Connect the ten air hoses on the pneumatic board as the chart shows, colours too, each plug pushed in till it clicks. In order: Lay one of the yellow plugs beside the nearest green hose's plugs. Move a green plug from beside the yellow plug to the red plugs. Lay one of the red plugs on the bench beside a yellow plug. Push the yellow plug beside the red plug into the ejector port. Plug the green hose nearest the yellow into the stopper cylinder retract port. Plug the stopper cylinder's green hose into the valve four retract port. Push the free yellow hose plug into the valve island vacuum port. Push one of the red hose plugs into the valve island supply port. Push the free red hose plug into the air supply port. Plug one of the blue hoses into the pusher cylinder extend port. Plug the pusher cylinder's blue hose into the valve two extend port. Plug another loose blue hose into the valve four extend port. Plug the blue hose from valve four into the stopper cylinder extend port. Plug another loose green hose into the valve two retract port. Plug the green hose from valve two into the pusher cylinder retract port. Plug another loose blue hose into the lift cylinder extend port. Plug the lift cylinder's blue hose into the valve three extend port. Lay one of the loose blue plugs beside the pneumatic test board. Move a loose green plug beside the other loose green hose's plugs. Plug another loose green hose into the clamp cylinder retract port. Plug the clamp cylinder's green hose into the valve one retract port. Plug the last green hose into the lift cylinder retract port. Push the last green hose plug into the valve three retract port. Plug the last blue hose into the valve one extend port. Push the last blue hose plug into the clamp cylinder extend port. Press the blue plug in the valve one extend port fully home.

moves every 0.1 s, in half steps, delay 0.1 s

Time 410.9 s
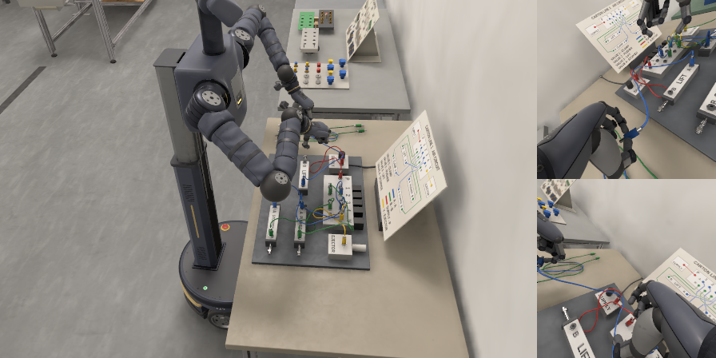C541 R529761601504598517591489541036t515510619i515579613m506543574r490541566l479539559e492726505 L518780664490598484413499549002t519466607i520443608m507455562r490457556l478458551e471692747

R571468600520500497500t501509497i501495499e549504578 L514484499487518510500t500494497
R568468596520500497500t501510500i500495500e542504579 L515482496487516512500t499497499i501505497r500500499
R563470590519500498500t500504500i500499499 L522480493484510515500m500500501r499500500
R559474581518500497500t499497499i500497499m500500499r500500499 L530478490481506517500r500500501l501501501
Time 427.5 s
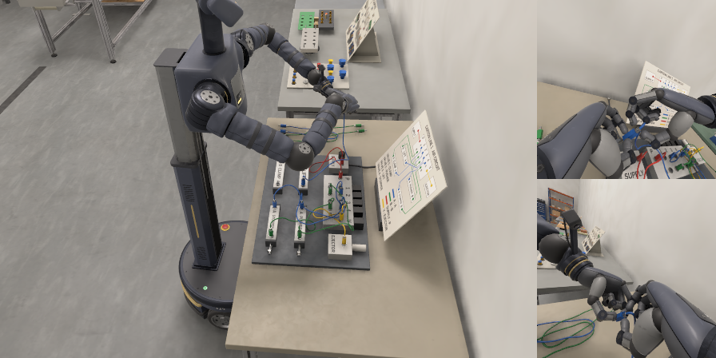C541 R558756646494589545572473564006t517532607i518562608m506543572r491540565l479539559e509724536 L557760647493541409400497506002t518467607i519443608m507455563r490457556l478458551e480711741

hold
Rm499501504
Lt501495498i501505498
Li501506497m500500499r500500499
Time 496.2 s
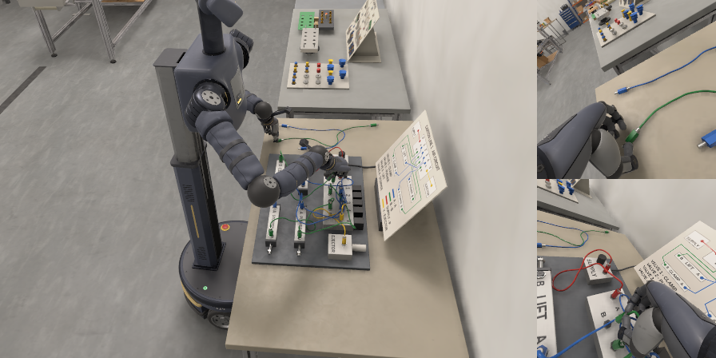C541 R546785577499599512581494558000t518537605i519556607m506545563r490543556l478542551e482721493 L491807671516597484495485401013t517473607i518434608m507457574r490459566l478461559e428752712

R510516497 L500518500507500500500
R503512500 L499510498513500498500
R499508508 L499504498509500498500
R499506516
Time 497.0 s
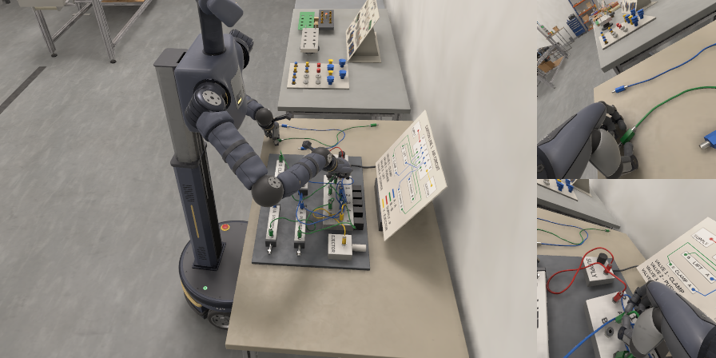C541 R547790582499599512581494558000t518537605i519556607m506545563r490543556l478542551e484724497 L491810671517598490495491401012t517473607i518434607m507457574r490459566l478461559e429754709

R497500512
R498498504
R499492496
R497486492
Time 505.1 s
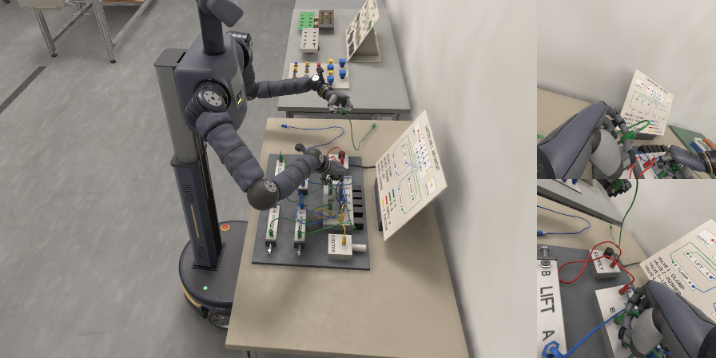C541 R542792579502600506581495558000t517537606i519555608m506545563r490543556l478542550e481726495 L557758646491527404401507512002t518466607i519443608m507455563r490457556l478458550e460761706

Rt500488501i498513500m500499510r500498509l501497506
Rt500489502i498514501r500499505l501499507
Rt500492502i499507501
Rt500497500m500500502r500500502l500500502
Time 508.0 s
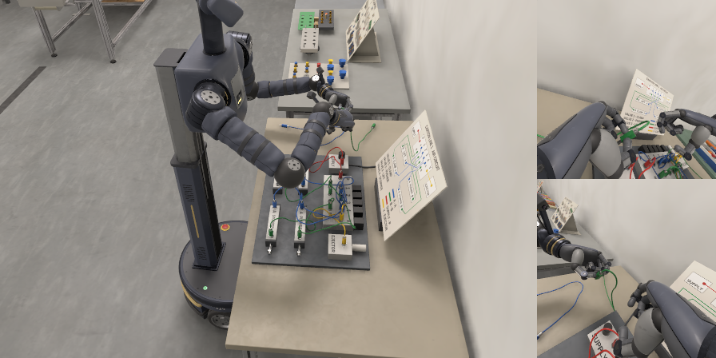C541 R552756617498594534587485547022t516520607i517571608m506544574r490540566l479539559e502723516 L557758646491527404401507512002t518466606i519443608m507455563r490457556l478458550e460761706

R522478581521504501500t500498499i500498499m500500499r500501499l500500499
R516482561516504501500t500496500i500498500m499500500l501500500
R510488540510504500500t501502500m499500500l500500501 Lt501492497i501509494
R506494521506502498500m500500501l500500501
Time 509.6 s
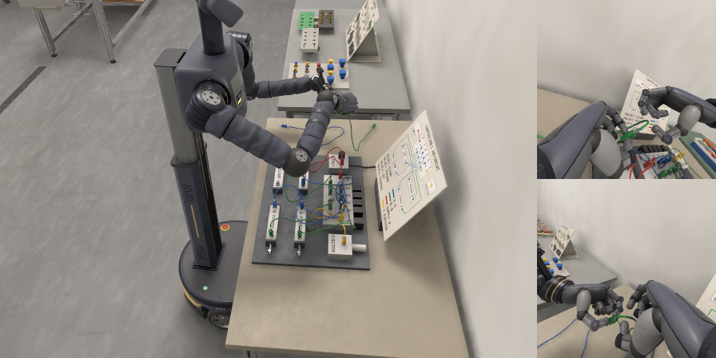C541 R558749641499586551589477540011t517528607i517566607m506543574r490540566l478539560e507728533 L557758646491527404401507512002t518466607i519443608m507456564r490457557l479459552e460761706

R498504507494466482500
R497504510492456476500
R497506510493450470500
R496510511497448470500
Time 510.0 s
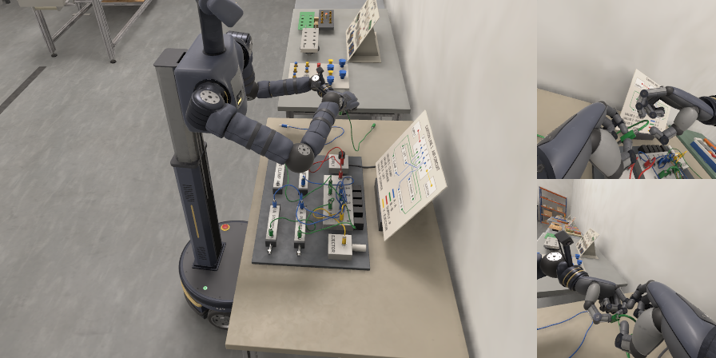C541 R558750643499589546570468563011t517528607i517566607m506543575r490540566l478539560e509722531 L557758646491527404401507512002t518466607i519443608m507456564r490457557l479459552e460761706

R496512511501454472500
R498514511502462476500
R498516511502474483500
R499512508503484490500t500504499i500496500e497516512
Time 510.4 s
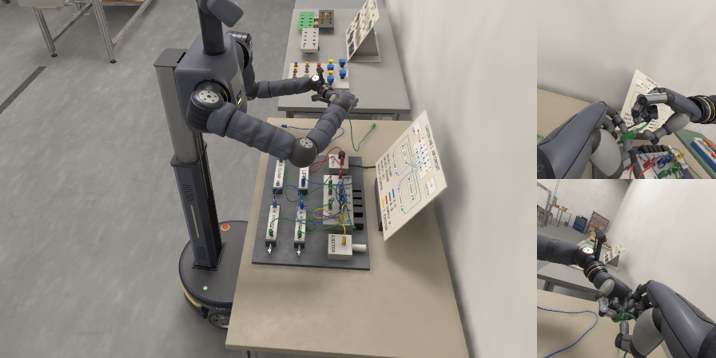C541 R557753645502589546540457581011t517528607i517566607m506543575r490540566l478539560e511718532 L557758646491527404401507512002t518466607i519443608m507456564r490457557l479459552e460761706

R499508506t500503499i500498500m500500499r500500499l501500499
Rt500505498i500496499m500500497r500500498l501500498
Rt500499500i500499500m500501500r499500500l501500500
Rt500501499i500497499m500500499r500500499l500500499
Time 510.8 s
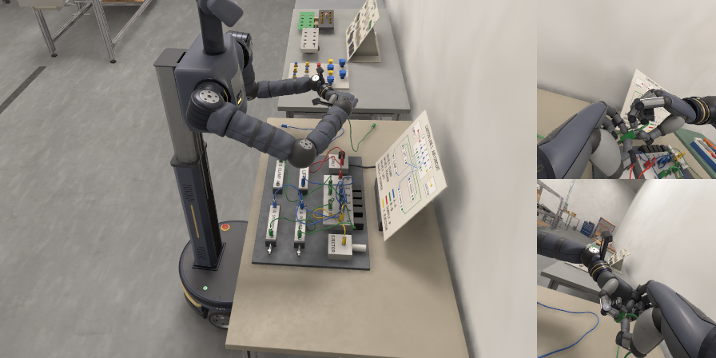C541 R557754646502588547535456583006t518532605i518563607m506543572r490540565l479539559e511720534 L557758646491527404401507512002t518466607i519443608m507456564r490457557l479459552e460761706

Rt500500501i500499501m500500502r500500501l500500501
Rt500501500i500498500m500500501
Rt500499501i500500501
Rt500503500i500497500m500500501
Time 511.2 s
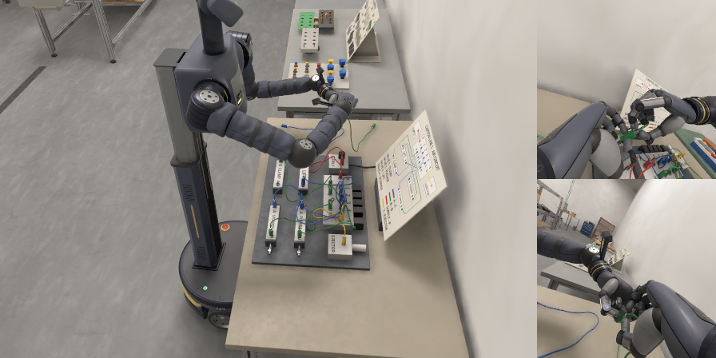C541 R557754646502588547535456583005t517532606i518561608m506543574r490540566l479539559e511720534 L557758646491527404401507512002t518466607i519443608m507456564r490457557l479459552e460761706

Rt500502500i500498499m500500501r500500499
Rt500503500i500498500r500501500
Rt500501499i500498499m500501500
Rt501503498i501495498m500500497r500501498l500500498
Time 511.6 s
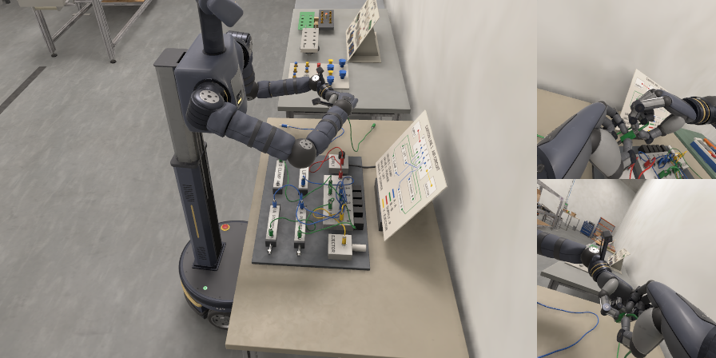C541 R557754646502588547535456583002t518534606i518560608m506543574r490540566l479539560e511720534 L557758646491527404401507512002t518466607i519443608m507456564r490457557l479459552e460761706

Rt500499500i500499500m500501500r499500500l500500499
Rt500502499i500497499m500500499r500500499l500500499
R498504501t499500501i499502501m500500502r500499501l500500501
R500506503t500503501i501496501r500500501
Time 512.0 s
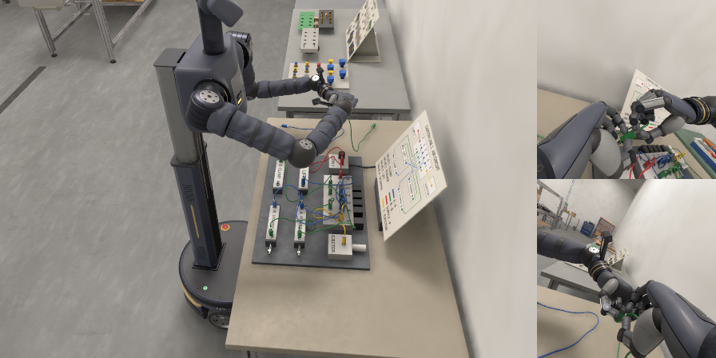C541 R557754646502588547535456582000t518536605i519557607m506544573r490541565l479539558e511720534 L557758646491527404401507512002t518466607i519443608m507456564r490457557l479459552e460761706

Rt500498501i500496501
hold
Rt500502499i500499499 Lt500496498i501505498
Rt501507498i501497498m500500498r500500498l501500498 Lt500495497i501506497
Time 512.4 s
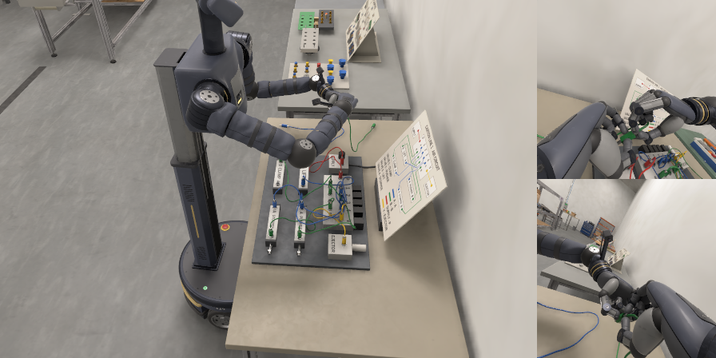C541 R557755647502588547535456582000t518534606i519555608m506543574r490540566l478539559e511720535 L557758646491527404401507512002t518466607i519443608m507456564r490457557l479459552e460761706

R500502500t501509496i501495496m500500497r500500497 Lt500494497i501507496m500499499r499499499
Rm500500497r500500497l501500497 Lt501497498i501504497l500499499
Rm500500497r500500497 Lt501496498i501505497
Ri501494497m500500497r500500497l501500498
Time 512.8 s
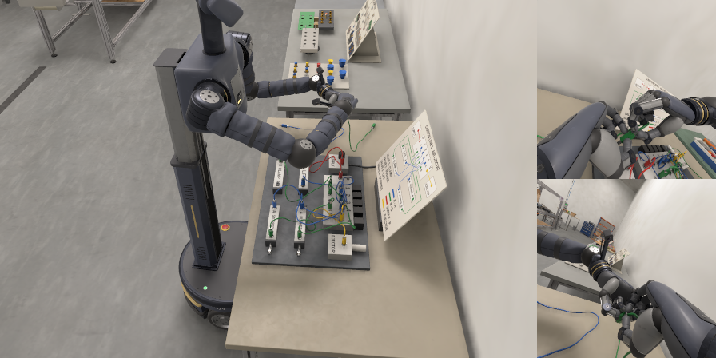C541 R557755647502588547535456582000t518537606i519555607m506544571r490540563l479539557e511720535 L557758646491527404401507512003t518466607i519443608m507455563r490457556l478458551e460761706

Rm500500497r500500497l500500498 Li501505498m500501501r500501501l500501501
hold
Rm500500497r500501497l500500498 Lt500498499i500503498
Lt500499499i500501499m500499499r500499499l500499499
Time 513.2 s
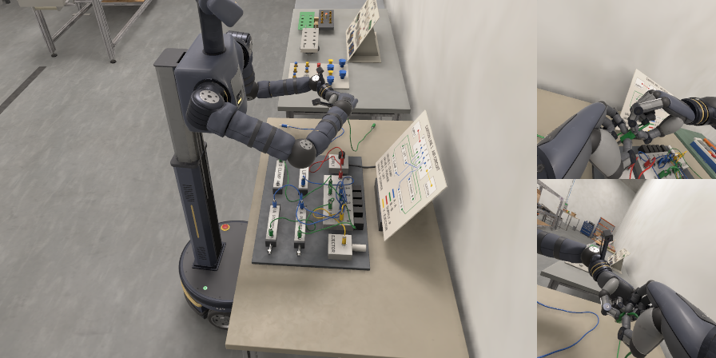C541 R557755647502588547535456582000t518537606i519555607m507544568r490540560l479539554e511720535 L557758646491527404401507512002t518466607i519443608m507456564r490458557l478459552e460761706

Rm500500497r500501497l501501498 Lt500501500i500499500
Lt500503500i500498500
Rm500500497r500501498l500501499 Lt500505502i499496500
Lt500505501i499494500m500500501l501500500
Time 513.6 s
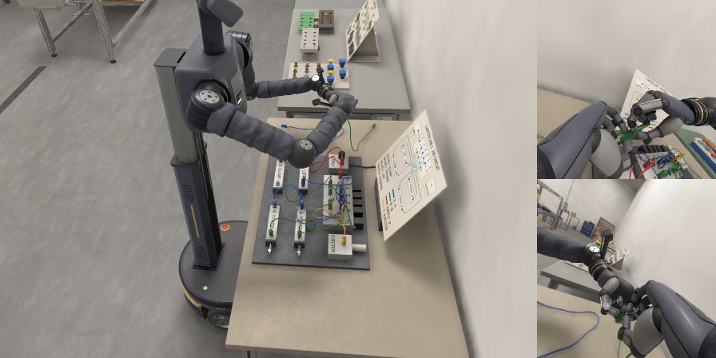C541 R557755647502588547535456583000t518537606i519555608m507544565r490541557l479540552e511720535 L557758646491527404401507512005t517468607i518441608m507455563r490457556l478458551e460761706

Lt500503500i499494500m500501505r500500503l501502503
Rm500501499r499501499l500501499 Lt500501499m500501506r500502506l501502505
Lm500500506r500501504l500501503
Lm499500505r500502505l501501505
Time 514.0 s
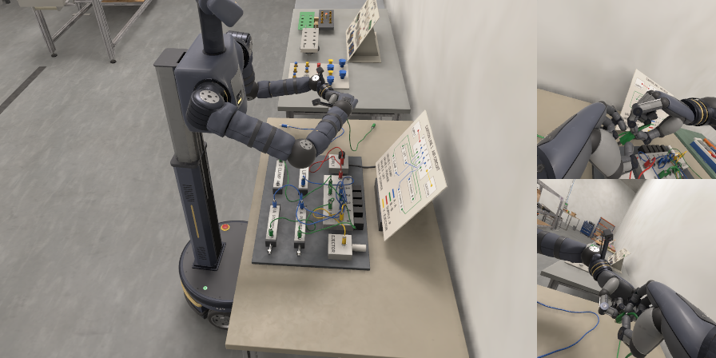C541 R557755647502588547535456583000t518537606i519555608m507545563r490542556l478541551e511720535 L557758646491527404401507512012t517472607i517435608m507456568r490458560l478460554e460761706

L500498503i500499500m499501505
L501496514r500502503l501501504
L503492530r500500502
L505484556r500500502l500500501
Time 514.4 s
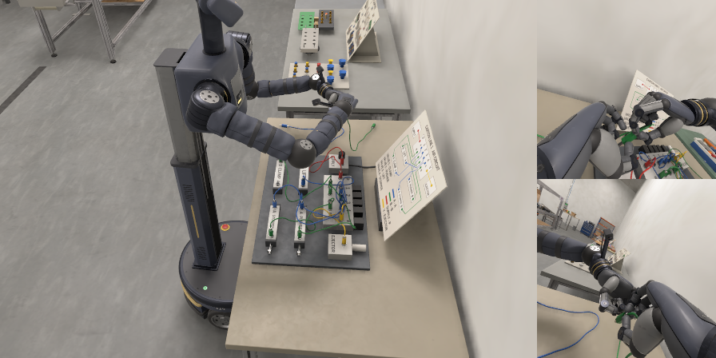C541 R557755647502588547535456582000t518537606i519555608m507545563r490543556l478541551e511720535 L557758648491527404401507512012t517472607i517434608m506457574r490460564l479461559e460761706

L511484574503502500500
L534502577522506499500
L558524569539508495500
L569538561551508494500
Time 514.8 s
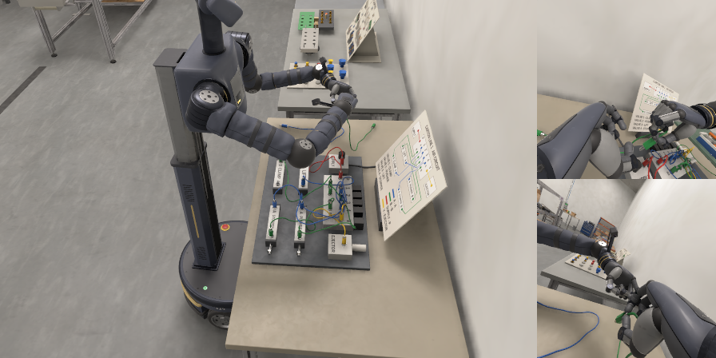C541 R557755647502588547535456582000t518537606i519555608m507545563r490543556l478541551e511720535 L562757664489538408401507515012t517472607i517434608m506457574r490460566l479461560e464756713

L572544551555510493500
L569544548556510490500
L568544546554510489500
L568546546554510489500
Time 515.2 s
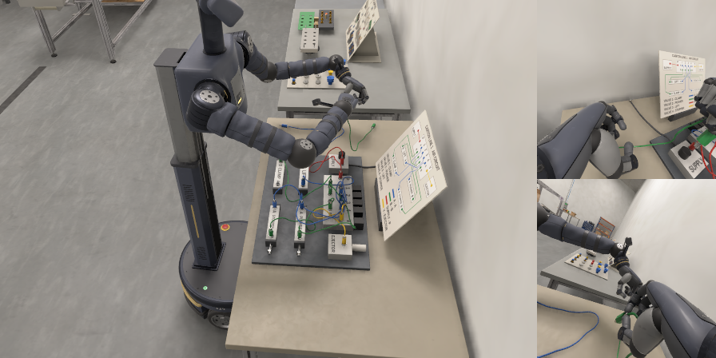C541 R557755647502588547535456582000t518537606i519555608m507545563r490543556l478541551e511720535 L578768676485571431403504525012t517472607i517434608m506457574r490460566l479461560e481747719

L568548546555510486500
L567548545553510484500
L567550542552510483500
L566556540552512483500
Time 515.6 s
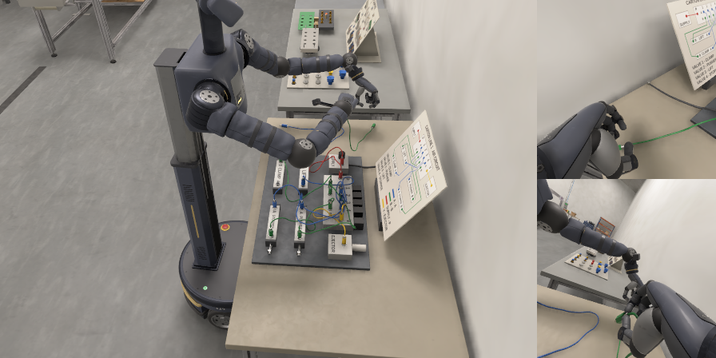C541 R557755647502588547535456583000t518537606i519555608m507545563r490543556l478541551e511720535 L593780688489593465406502534012t517472607i517434608m506457574r490460566l479461560e495740717

L559562538549512482500
L545570526536508485500
L529574515524504489500
L515564506512502493500
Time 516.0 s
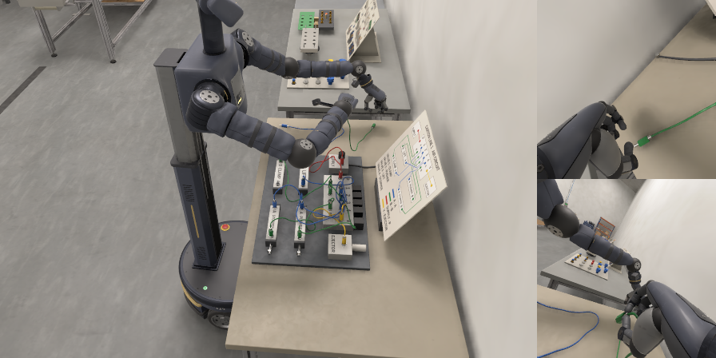C541 R557755647502588547535456582000t518537606i519555608m507545563r490543556l478541551e511720535 L604792696497600493409500541012t517472607i517434608m506457574r490460566l479461560e505738710

L506546501505502496500
L502524499
L499508498
hold
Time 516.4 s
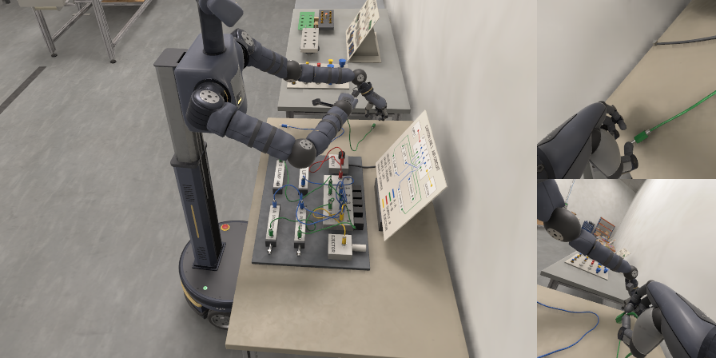C541 R557755647502588547535456583000t518537606i519555608m507545563r490543556l478541551e511720535 L606802697500600499410500543012t517472607i517434608m506457574r490460566l479461560e508739705

hold
hold
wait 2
L496514491502500499500
L491530484
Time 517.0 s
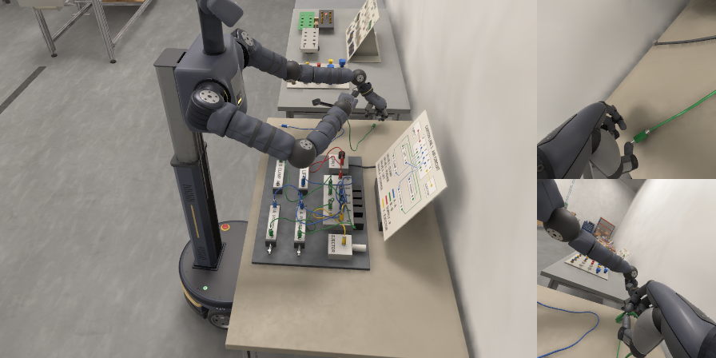C541 R557755647502588547535456582000t518537606i519555608m507545563r490543556l478541551e511720535 L606802697500600499409500542012t517472607i517434608m506457574r490460566l479461560e508740705

L492534486
L496528495
L499520498
L500510500
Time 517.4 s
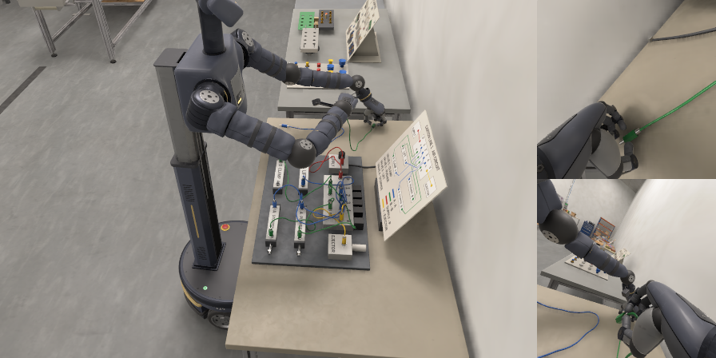C541 R557755647502588547535456582000t518537606i519555608m507545563r490543556l478541551e511720535 L604809695500600500409500542012t517472607i517434608m506457574r490460566l479461560e507742703

L500504500
hold
hold
Lt500496500i500505500
Lt500495500
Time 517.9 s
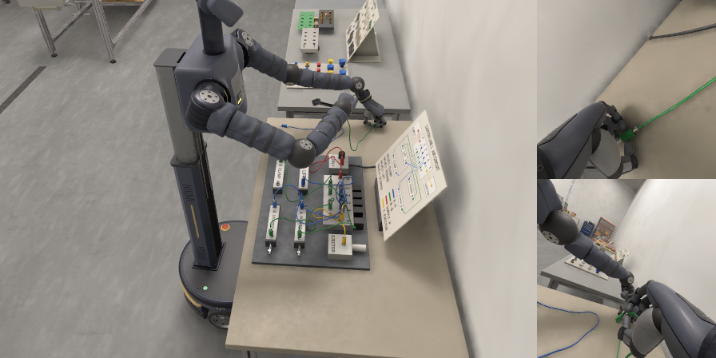C541 R557755647502588547535456582000t518537606i519555608m507545563r490543556l478541551e511720535 L605810695500600500409500542012t517472607i517434608m506457574r490460566l479461560e507742702

Li501505500
Li501506500
Li501506500
Lt500498499i500503499
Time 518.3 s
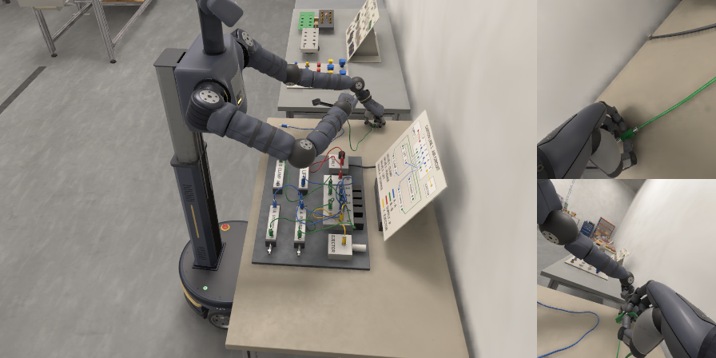C541 R557755647502588547535456582000t518537606i519555608m507545563r490543556l478541551e511720535 L605810695500600500409500542005t517468607i518438608m506457574r490460566l479461560e507742702

L500500500t500499498i500502498
Lt501496497i501505496m500500497r500500497l500500498
Lt501493496i501508495l501500497
L500492500i501507496m501500497r500500497
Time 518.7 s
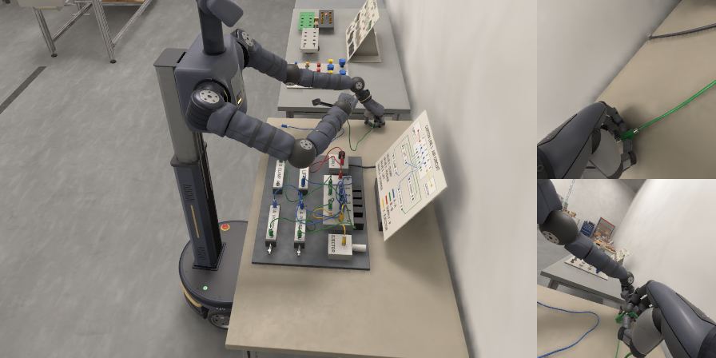C541 R557755647502588547535456582000t518537606i519555608m507545563r490543556l478541551e511720535 L605810695500600500409500542003t517467606i518442608m506457573r490460565l479461559e507742702

L500482500t501492497i502508497m500500497r500500497l501499497
L500472500m500500497r500500497
L497464500m500500497r500500497l500500498
L498462501m500500497r500499497l500500498
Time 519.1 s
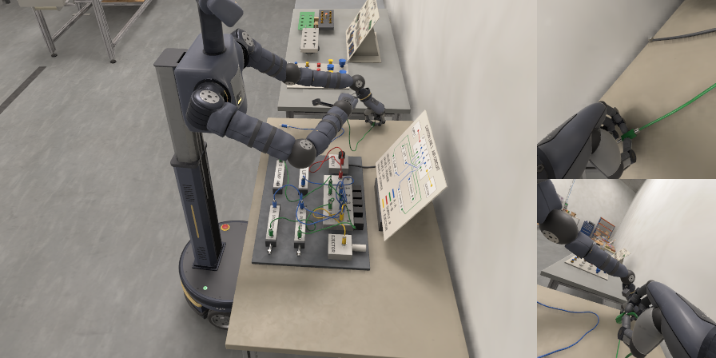C541 R557755647502588547535456582000t518537606i519555608m507545563r490543556l478541551e511720535 L605808695500600500409500542001t518466606i519443608m506457569r490460562l479460556e507742704

L500466500
L500478500i500508495m500500497r500499497l500499498
L500490500
hold
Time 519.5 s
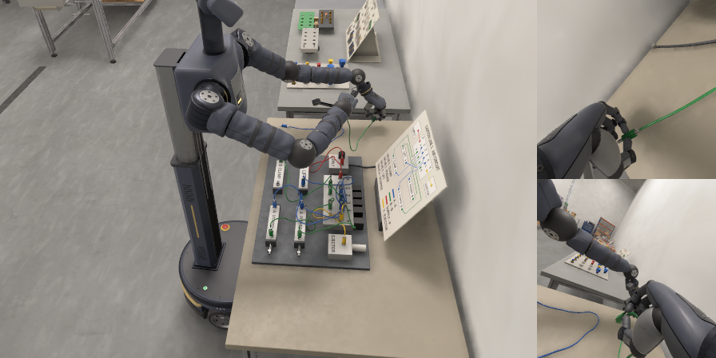C541 R557755647502588547535456582000t518537606i519555608m507545563r490543556l478541551e511720535 L605800695500600500409500542001t518466606i520443608m506456566r490459558l479460553e505741707

Lm500499499r500499499l500499499
hold
hold
Lm500499499r499499499
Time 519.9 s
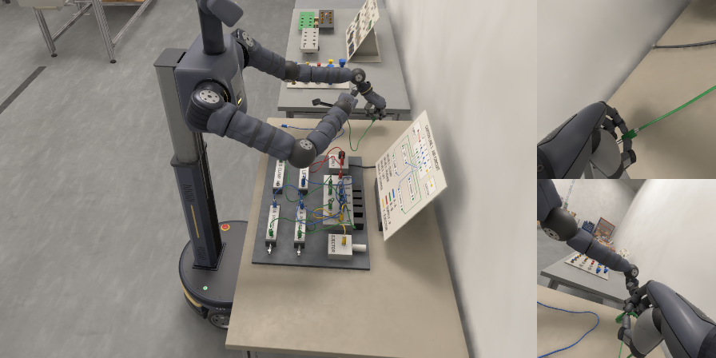C541 R557755647502588547535456582000t518537606i519555608m507545563r490543556l478541551e511720535 L605800695500600500409500542002t518466606i518443608m506456563r490458556l478458551e505741707

hold
R495506494497500500500 L498486497
R489514478493504500500 L496464495498500501500
R481524462487508502500 L485442487491496504500
R472532446481512502500 L467428470477492510500
